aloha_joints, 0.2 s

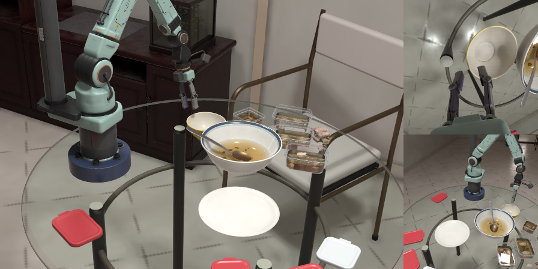R joints 10 31 0 125 15 23 -6, 299 -115 846, -4 -24 -97, -17 -96 24, 28. Camera -1059 -863 1641, 77 40 -50, 47 -88 3
[0.169, 0.543, -0.005, 2.173, 0.260, 0.408, -0.100, 0.30]

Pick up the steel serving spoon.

[0.220, 0.430, -0.036, 2.141, 0.246, 0.592, -0.100, 0.30]
